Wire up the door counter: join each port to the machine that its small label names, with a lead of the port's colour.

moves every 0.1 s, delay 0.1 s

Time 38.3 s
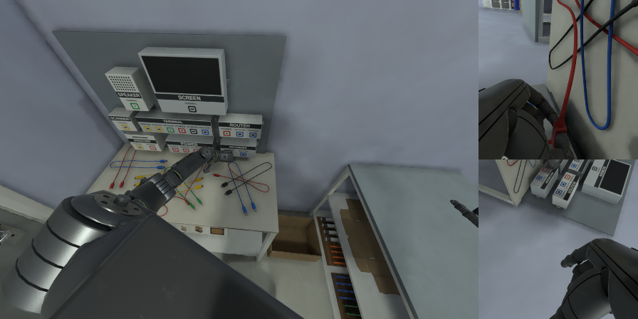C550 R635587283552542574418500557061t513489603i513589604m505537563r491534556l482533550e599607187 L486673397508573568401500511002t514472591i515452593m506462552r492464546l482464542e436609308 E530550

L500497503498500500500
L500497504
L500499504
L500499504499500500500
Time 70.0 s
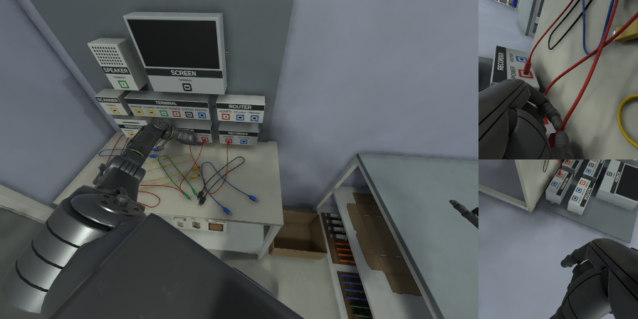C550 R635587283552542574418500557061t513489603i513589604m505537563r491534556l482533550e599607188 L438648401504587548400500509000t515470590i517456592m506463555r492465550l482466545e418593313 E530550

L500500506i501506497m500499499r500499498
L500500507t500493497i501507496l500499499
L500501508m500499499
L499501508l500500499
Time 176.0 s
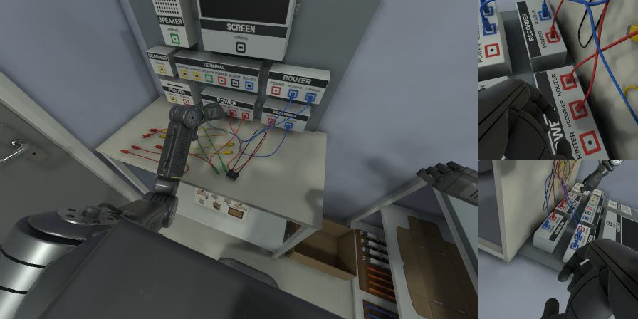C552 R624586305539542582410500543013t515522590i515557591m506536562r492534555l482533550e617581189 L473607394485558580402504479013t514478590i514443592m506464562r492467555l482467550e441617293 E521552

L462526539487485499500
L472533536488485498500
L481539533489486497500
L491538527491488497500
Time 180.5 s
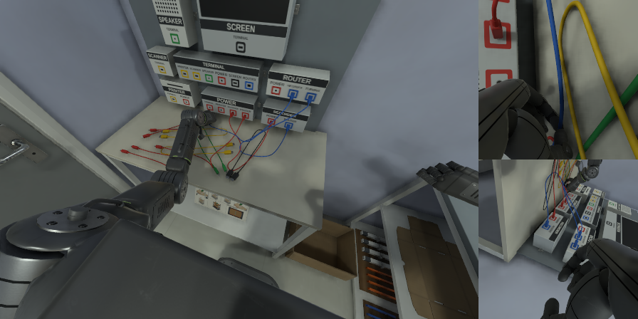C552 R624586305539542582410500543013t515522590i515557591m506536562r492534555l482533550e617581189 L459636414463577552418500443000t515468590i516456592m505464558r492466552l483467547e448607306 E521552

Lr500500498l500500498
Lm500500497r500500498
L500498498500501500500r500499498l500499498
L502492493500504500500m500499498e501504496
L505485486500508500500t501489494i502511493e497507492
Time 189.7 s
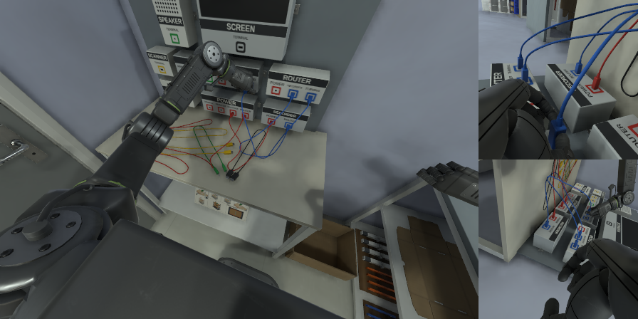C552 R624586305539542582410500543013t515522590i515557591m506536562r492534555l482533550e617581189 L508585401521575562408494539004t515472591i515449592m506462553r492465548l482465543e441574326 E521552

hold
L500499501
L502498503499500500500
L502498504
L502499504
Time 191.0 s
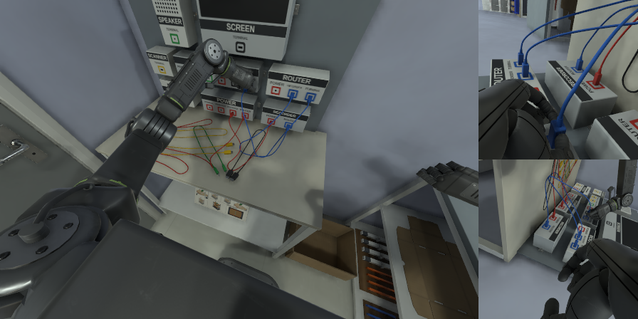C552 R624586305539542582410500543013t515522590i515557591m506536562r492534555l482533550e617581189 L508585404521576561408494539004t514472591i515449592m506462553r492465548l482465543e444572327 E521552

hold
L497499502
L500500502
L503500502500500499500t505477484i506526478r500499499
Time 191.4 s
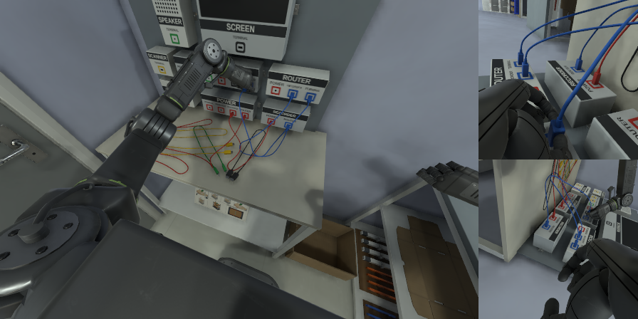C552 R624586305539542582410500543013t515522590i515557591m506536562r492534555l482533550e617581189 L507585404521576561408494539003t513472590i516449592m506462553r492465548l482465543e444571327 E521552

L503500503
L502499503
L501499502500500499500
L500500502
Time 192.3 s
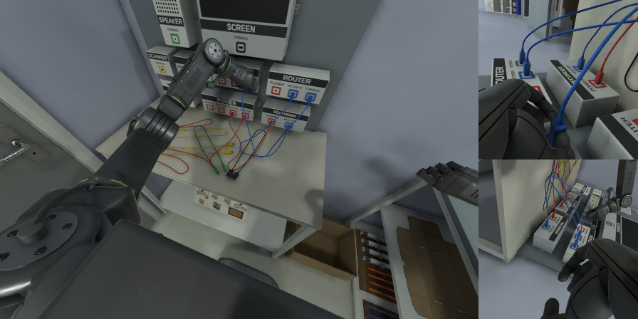C552 R624586305539542582410500543013t515522590i515557591m506536562r492534555l482533550e617581190 L509584405522576561408495539004t515472590i515449592m506462553r492464547l482465543e446571328 E521552

L501500505
L501499505
L501500506
L501500507
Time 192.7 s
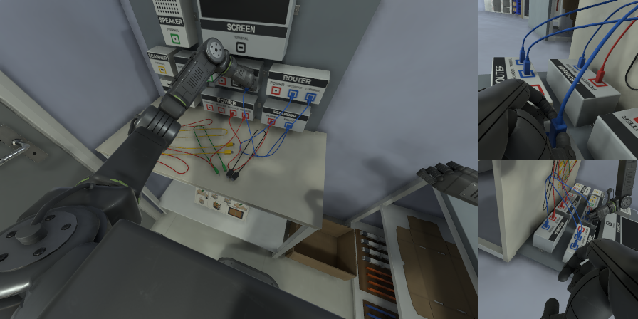C552 R624585305539542582410500543013t515522590i515557591m506536562r492534555l482533550e617581190 L509584406522576561408496539004t516472590i515449592m506462553r492464547l482465543e447570328 E521552

L501501507
L501500506
hold
hold
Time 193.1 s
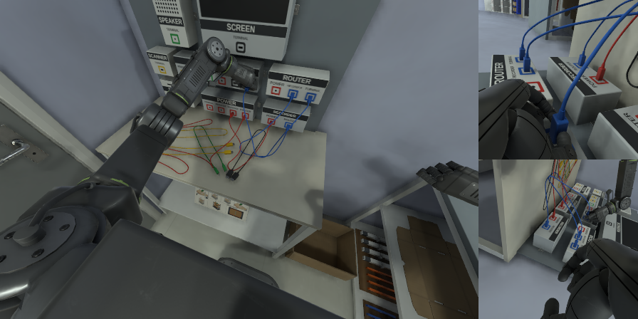C552 R624585305539542582410500543013t515522590i515557591m506536562r492534555l482533550e617581190 L510585408522576561408495539004t517472590i515449592m506462553r492464547l482465543e449569329 E521552

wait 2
L499499502t500487493i503515491
L499499501t499500500i500501500
Lt500501500i500499500
L498499500498500500500t500502500i500498500
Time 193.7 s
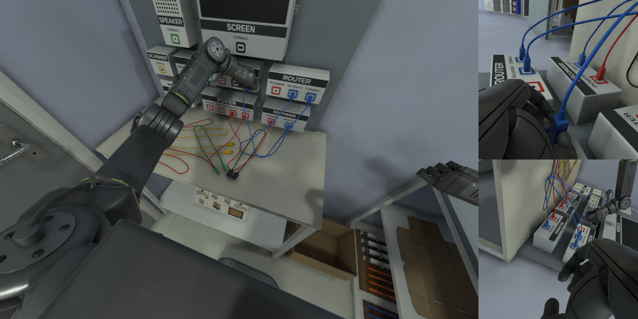C552 R624586305539542582410500543013t515522590i515557591m506536562r492534555l482533550e617581190 L510584408522576561408495539004t517473590i515449592m506462553r492464547l482465543e449569329 E521552

L496499494493498501500t500502500i500498500e497493501
L494499488487496502500t500503500i500497500e495489502
L493499484484495502500t500503500i500497500e493488502
L493499484485496502500e494487502
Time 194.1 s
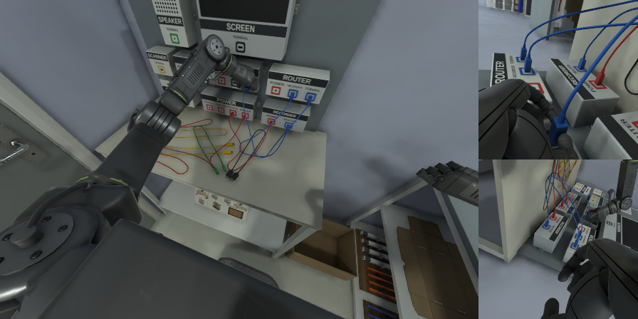C552 R624586305539542582410500543013t515522590i515557591m506536562r492534555l482533550e617581189 L509585405520581555407498537009t517475590i515446592m506462553r492464547l482465543e447567328 E521552

L494499489490497501500t499501500m500501504r500500503l500500501e497491502
Lt498500500m500500505r500501503l500502504
Lm500500505r500502506l500501503
Lt498500500m500500505r500501504
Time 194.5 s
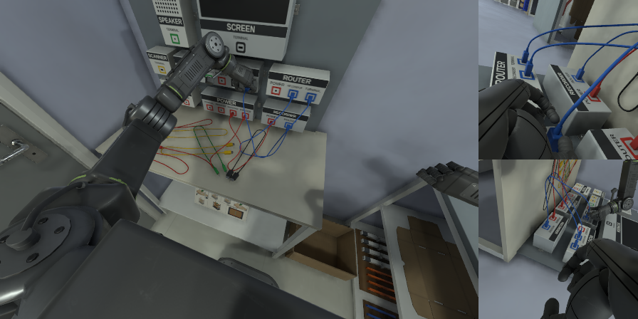C552 R624586305539542582410500543013t515522590i515557591m506536562r492534555l482533550e617581189 L507585401517587546406500534011t516477590i515444592m506463557r492465549l482466545e445564329 E521552

Lm500501504l501501503
L499499498m500501503r500500502
Lm500500502
Lt500495500i500506499r500501502l500500502
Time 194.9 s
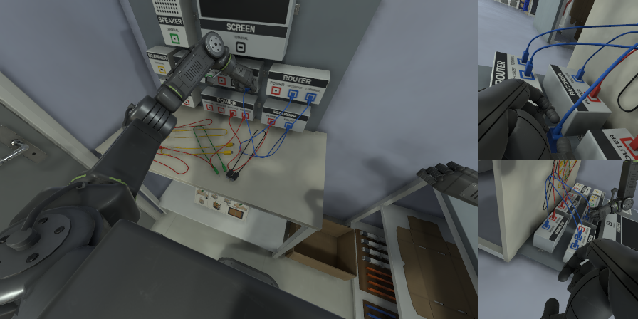C552 R624586305539542582410500543013t515522590i515557591m506536562r492534555l482533550e617581189 L507585401517587546406500534010t515477590i515444592m506464561r492466554l482467548e445564329 E521552

hold
hold
Li501505500
hold
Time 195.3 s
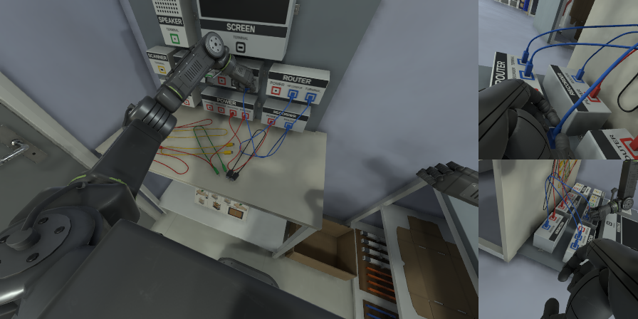C552 R624586305539542582410500543013t515522590i515557591m506536562r492534555l482533550e617581189 L507585401517587546406500534003t515472590i515450591m506463562r492467555l482467550e445565329 E521552

Lt500499500i501505500
Lt500497500i500499500
Lt500497500
Lt500496500
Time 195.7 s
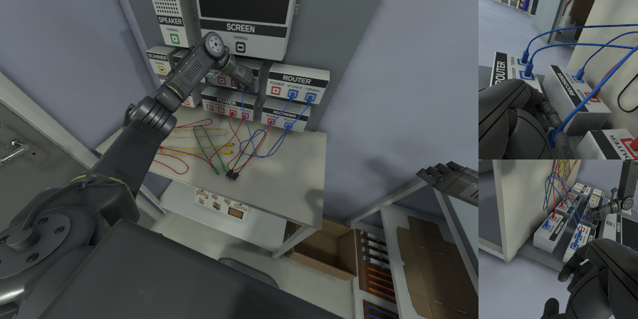C552 R624586305539542582410500543013t515522590i515557591m506536562r492534555l482533550e617581189 L507585401517587546406500534000t515470591i516452592m506463562r492467555l482467550e445565329 E521552

Lt500500499i500502499
Lt500498498i500506498m500500499r500499499l500500499
Lm500500497r500500497l500500498
Li500503499
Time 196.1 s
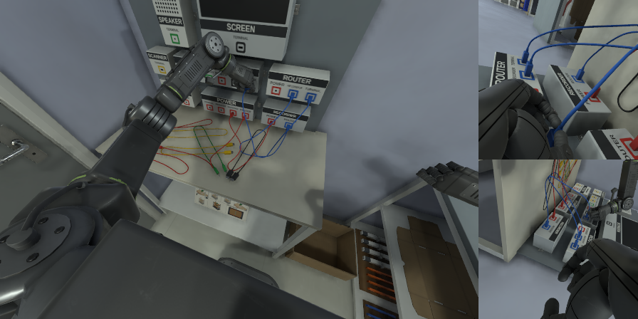C552 R624586305539542582410500543013t515522590i515557591m506536562r492534555l482533550e617581189 L507585401517587546406500534000t515469590i516453591m506463562r492466555l482467550e445565329 E521552

Li500503499m500500497r500500498l501500498
Li501503499m500500497r500500498l501500498
hold
L499499500i501504498m500500497r500499498l500499498
L499499501t500497499e501494501
L500499502e503492502
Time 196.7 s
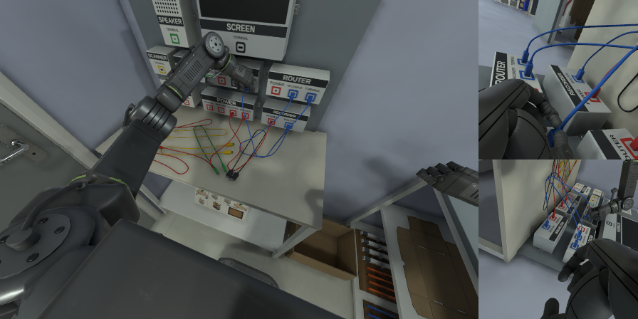C552 R624586305539542582410500543013t515522590i515557591m506536562r492534555l482533550e617581189 L507585401517587546406500534000t515469590i516454592m506463556r492466550l482467546e445564329 E521552

L499500503t500496499r499499499l500499499
L500500505500500500500i500505498m500500499r499499498
L500500506t500495498m500499498l500499498
L500501507t501494497i501506497r500499498
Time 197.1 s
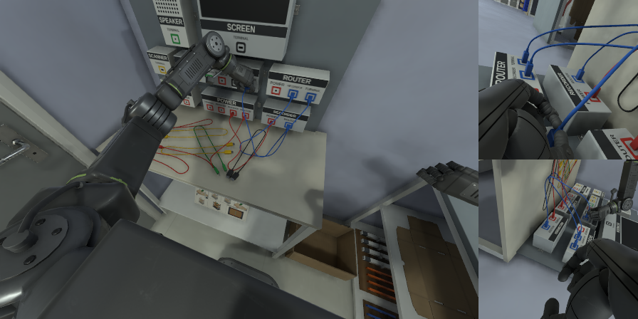C552 R624585305539542582410500543013t515522590i515557591m506536562r492534555l482533550e617581190 L508585402517587546406500534000t515469590i516454591m506463555r491465549l482466545e446563330 E521552

L500502508
L500502508m500500499l500500499
hold
hold
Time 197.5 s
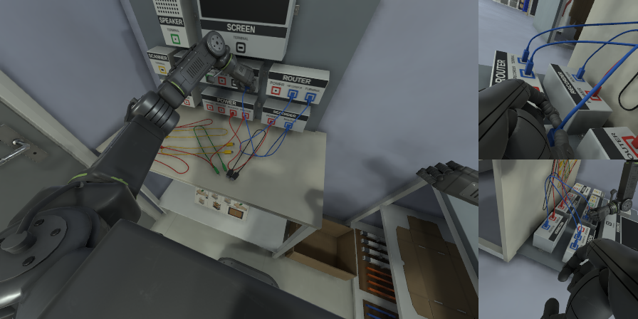C552 R624585305539542582410500543013t515522590i515557591m506536562r492534555l482533550e617581190 L508585404517587546406500535000t516469589i517454591m506462553r492464547l482465543e448562330 E521552

hold
L499501504
hold
L499500503
L499500501
L498499499e494498500
Le494496500
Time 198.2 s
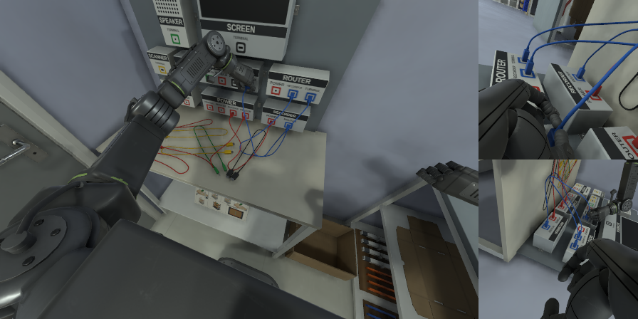C552 R624585305539542582410500543013t515522590i515557591m506536562r492534555l482533550e617581190 L508585403517587546406500534000t516469589i517454591m506462553r492464547l482465543e448562330 E521552

L498500498
hold
hold
Lt500496499i500504498
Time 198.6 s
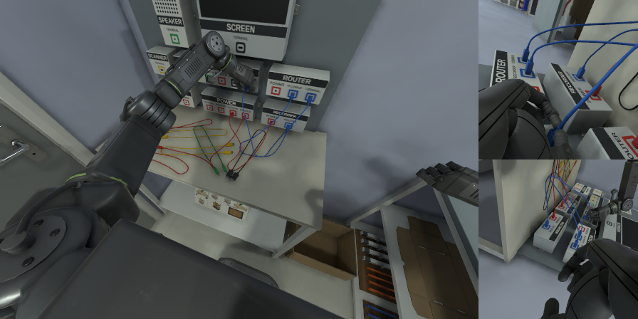C552 R624586305539542582410500543013t515522590i515557591m506536562r492534555l482533550e617581189 L508585402517587546406500534000t515469589i516454591m506462553r492464547l482465543e445561329 E521552

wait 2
Lt501497499
Li501503499m500500502r500500501l501500501
L498499499
Lt500498499m500501502r500501502l500501502
Lm500501502
hold
Lt500497499i500504498
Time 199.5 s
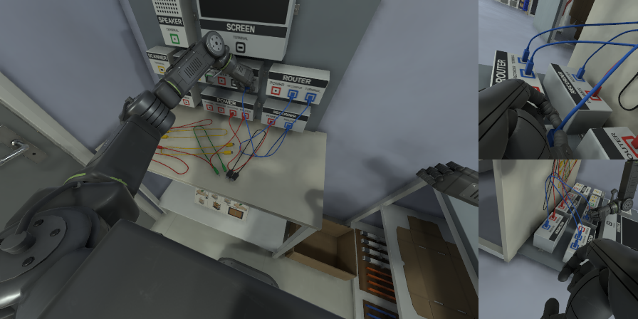C552 R624586305539542582410500543013t515522590i515557591m506536562r492534555l482533550e617581189 L507585402517587546406500534000t514469590i516454592m506463556r492465549l482466545e445561329 E521552

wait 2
Lt501500500i500501499m500500501r500500501l501500501
Lt500505500i499495499m500501503r500500503l501501503
Lt500508502i499491500m500502504r500501503
Lt500508501i499490500
Lt500505500i499494500m499499504r500500502l500500501
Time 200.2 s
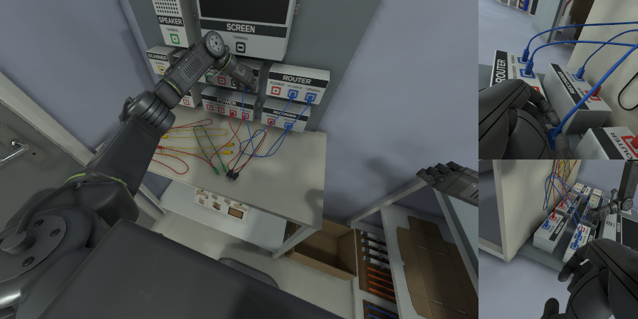C552 R624586305539542582410500543013t515522590i515557591m506536562r492534555l482533550e617581189 L507585402517587546406500534005t514474591i515448591m506465559r492466552l482467548e445561329 E521552

Lr500500502l500500502
hold
Lr500500502
hold
L498498498
L497491494
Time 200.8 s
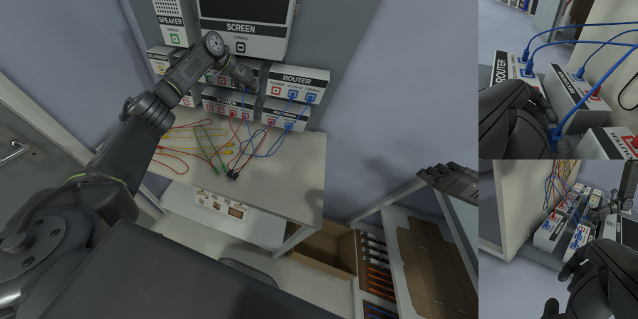C552 R624586305539542582410500543013t515522590i515557591m506536562r492534555l482533550e617581189 L507585402517587546406500534011t514477590i514443591m505464562r492466555l482467550e445561329 E521552

L494483488e486495499
L490477476e471493497
L486476465500499500500e459494493
L482480453500495500500
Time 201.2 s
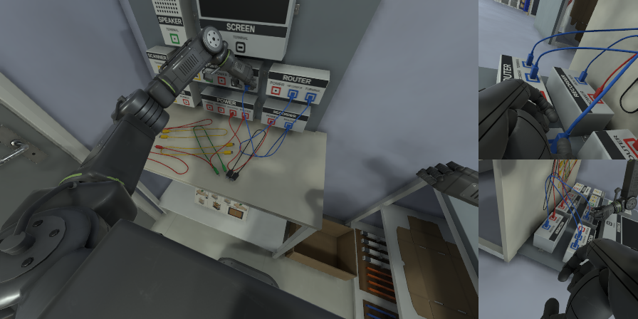C552 R624586305539542582410500543013t515522590i515557591m506536562r492534555l482533550e617581189 L506580399517587546406500534012t514477590i514443591m505464562r492466555l482467550e440560328 E521552

L479485445501489500500
L477492440501483500500
L475498439502479499500
L470505443502475499500
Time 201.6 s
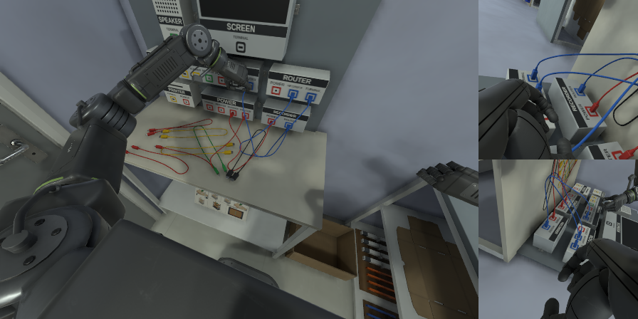C552 R624586305539542582410500543013t515522590i515557591m506536562r492534555l482533550e617581189 L499574382511586549403499523012t514478590i514443591m505464562r492466555l482467550e420560322 E521552

L463512451502473499500
L455519467502472499500
L449525483502472500500
L446529497502473500500
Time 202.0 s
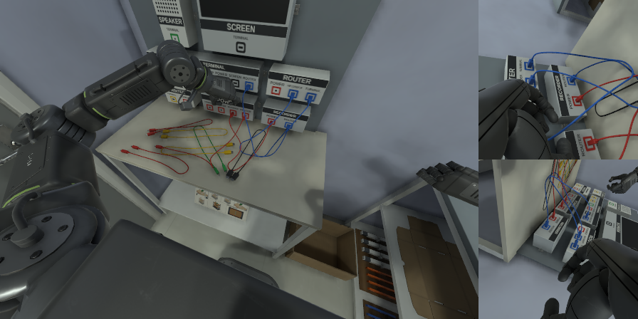C552 R624586305539542582410500543013t515522590i515557591m506536562r492534555l482533550e617581189 L487577365496585553400500492012t514478590i514443591m505464562r492466555l482467550e402559310 E521552

L446531505502475501500
L446532508502476501500
L446532509502476502500
L446532509502476502500
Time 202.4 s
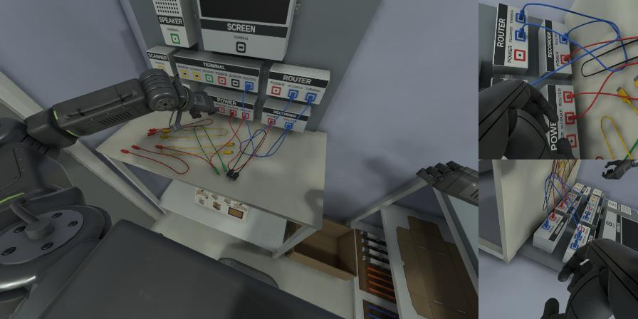C552 R624586305539542582410500543013t515522590i515557591m506536562r492534555l482533550e617581189 L468588365479583551408500461012t514478590i514443591m505464562r492466555l482467550e391558298 E521552

L446531510502476502500
L446531510502476502500
L446532510502476503500
L446532510502476503500
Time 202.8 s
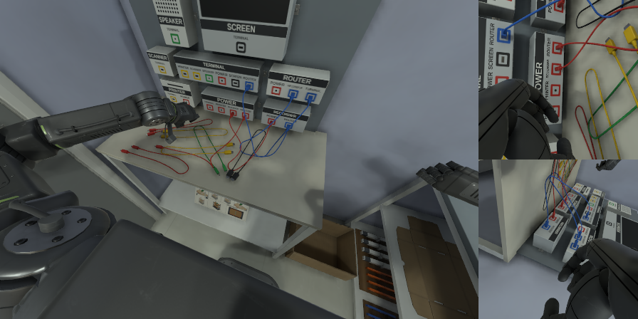C552 R624586305539542582410500543013t515522590i515557591m506536562r492534555l482533550e617581189 L448600369463582544423500436012t514478590i514443591m505464562r492466555l482467550e386556291 E521552

L446532509502476503500
L446532509502475502500
L447533509502475502500
L450537506502476503500
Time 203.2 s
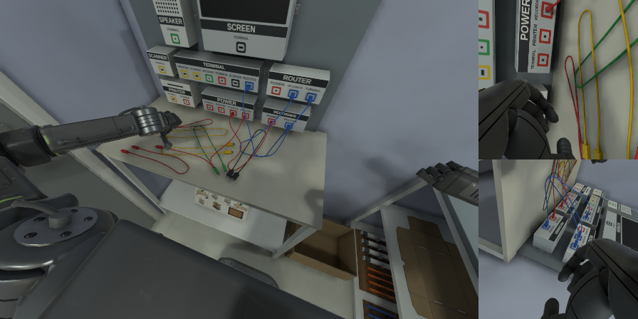C552 R624586305539542582410500543013t515522590i515557591m506536562r492534555l482533550e617581189 L429611372449580533445500416012t514478590i514443591m505464562r492466555l482467550e385556289 E521552

L455539502502477503500
L464537498501480503500
L473530497501484502500
L485519497500490501500
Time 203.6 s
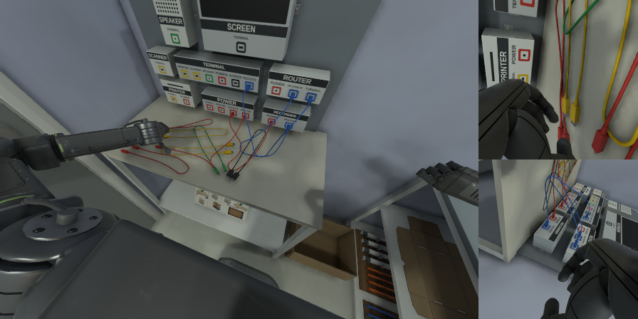C552 R624586305539542582410500543013t515522590i515557591m506536562r492534555l482533550e617581189 L412624373440578519470500404012t514478590i514443591m505464562r492466555l482467550e386560290 E521552

hold
hold
hold
hold
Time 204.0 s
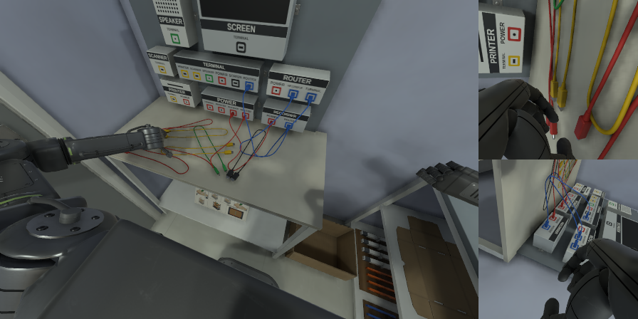C552 R624586305539542582410500543013t515522590i515557591m506536562r492534555l482533550e617581189 L408629372438577513479500402012t514478590i514443591m505464562r492466555l482467550e387562291 E521552

hold
hold
L501499500
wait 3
L501507498
L502515498500501501500t500497499i500503499m500500499r500500499
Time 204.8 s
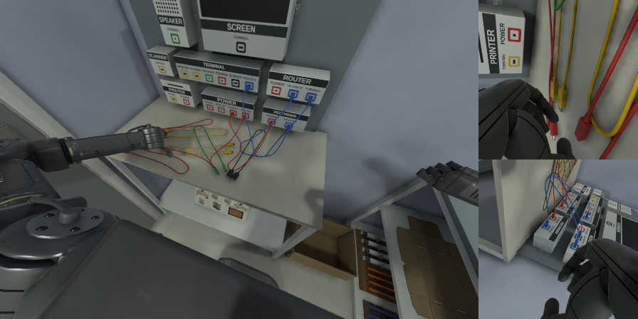C552 R624586305539542582410500543013t515522590i515557591m506536562r492534555l482533550e617581189 L409629373438577513479500402012t514478590i514443591m505464562r492466555l482467550e387562291 E521552

L501518498t500499500i500501500m501500500r500501500
L500515499t501496499i501504499m500500499r500500499
L500511499t500501501i500500501m500500501r500500501
L500509499
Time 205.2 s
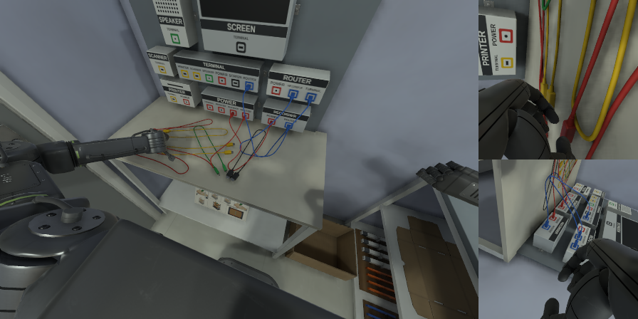C552 R624586305539542582410500543013t515522590i515557591m506536562r492534555l482533550e617581189 L409634372437576514478500402009t514476590i515445591m505464562r492466555l482467550e388564292 E521552

L500506499
L500503499t500501500
hold
hold
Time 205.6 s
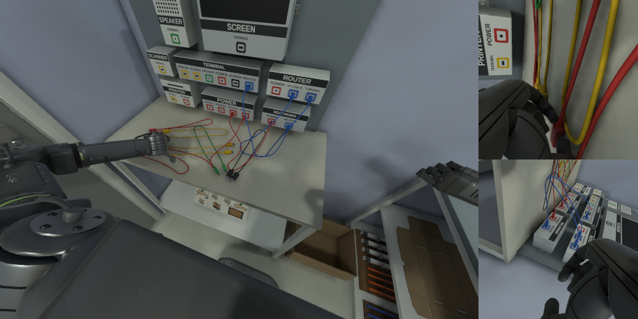C552 R624586305539542582410500543013t515522590i515557591m506536562r492534555l482533550e617581190 L409637372437576514478500402010t514477590i514445592m505464563r492466556l482467550e389566293 E521552

Lt501495500i501505500
hold
Lt500496500
Lt500498500i500505500
Li500505500
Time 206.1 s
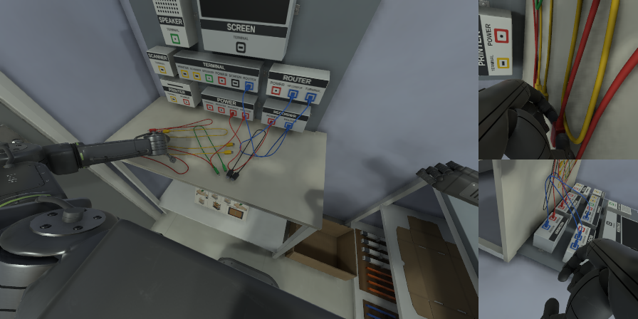C552 R624586305539542582410500543013t515522590i515557591m506536562r492534555l482533550e617581190 L409637373437576514478500402004t515472590i515448592m505464563r492466556l482467550e389566293 E521552

Lt500499500
Lt501493496i502509495m500500499r500500499
Lt503483489i504517488m500500497r500500497l500500498
Lt504476482i506522481l501500498
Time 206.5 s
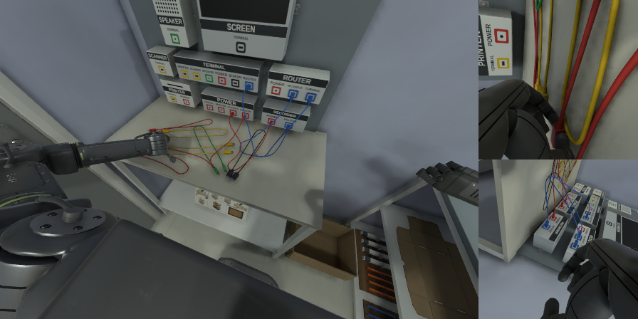C552 R624586305539542582410500543013t515522590i515557591m506536562r492534555l482533550e617581190 L409637373437576514478500402002t515472590i515451591m505464562r492466555l482467550e389566293 E521552

Lt503477483m500500497
Lt504475482i506524481m500500497r500500498l501499498
Lr500500498l500500498
Lm500500497r500500498l500500498
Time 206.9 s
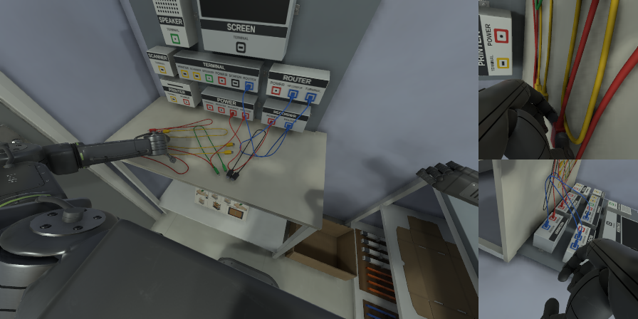C552 R624586305539542582410500543013t515522590i515557591m506536562r492534555l482533550e617581190 L409637372437576514478500402001t515471590i515451592m505464558r492466552l483467547e389566293 E521552

hold
Li506524480m500500497r500500498l500500498
hold
L500494499500501500500
L501481499m500499498r500499498l500499499
L507466500501505500500t503477483i505523481
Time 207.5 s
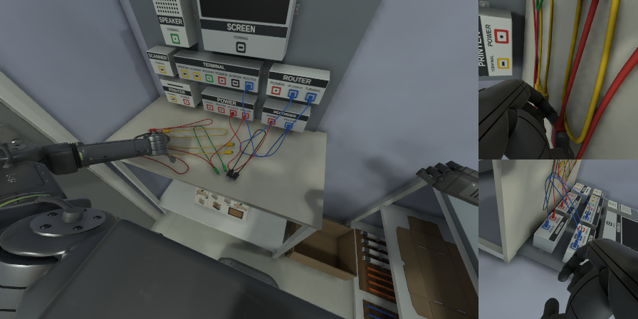C552 R624586305539542582410500543013t515522590i515557591m506536562r492534555l482533550e617581189 L409636372437576514478500403001t515471590i515451592m505464554r492466549l482467544e389565293 E521552

L517455501501510500500t502481487i504520486r500499498l500499499
L528450501500515501500t501485491i503516490m500499498r500499498l500499498
L536450500500518501500t501486491m500499499l500499499
L542455498500519501500t502483489i504518488r499499499
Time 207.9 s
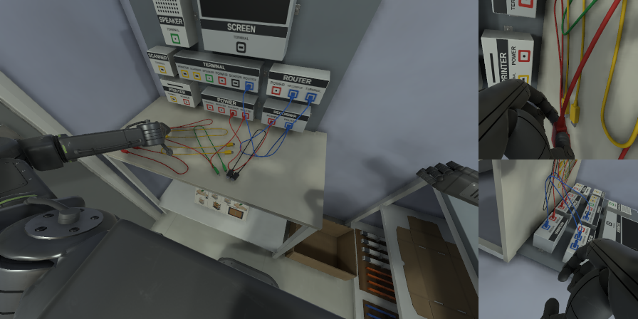C552 R624585305539542582410500543013t515522590i515557591m506536562r492534555l482533550e617581189 L416620373439576522465500406002t515471591i516451592m505462552r492465547l482465543e386560291 E521552

L549463493500519500500t502481487i504520485
L553471489500519500500t503478485i505521483m500500501
L557477486500519500500t503476482i506523480
L558480485500519500500t503475481i506524479
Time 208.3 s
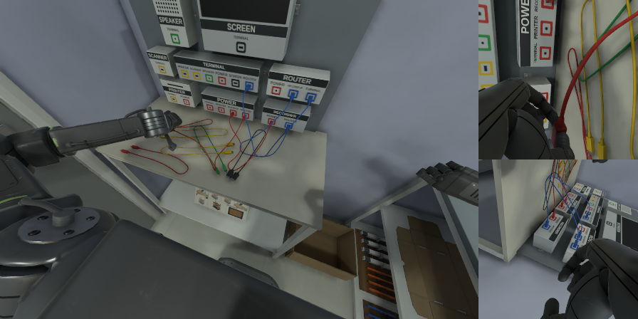C552 R624586305539542582410500543013t515522590i515557591m506536562r492534555l482533550e617581189 L434608371445576536445500417002t515471591i515451592m505462552r491464547l482465542e386558291 E521552

L559481485500519500500e511506517
L558481485500519500500e512507518
L558481485501519500500e516508521
L558481484500519500500t503477483i505523481
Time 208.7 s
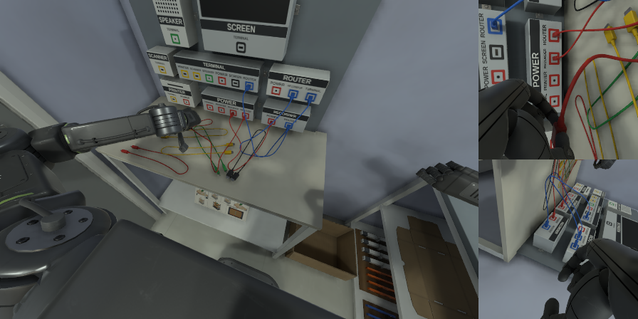C552 R624586305539542582410500543013t515522590i515557591m506536562r492534555l482533550e617581189 L455601367455575548427499432002t515471591i515451592m505462553r491464547l482465542e390560296 E521552

L558481484500519500500t503479485i505521483
L558481485500519500500t502481487i504519486
L558481485500519500500t501486491i503515490m500500499
L557481485501518499500t501488493i503513492
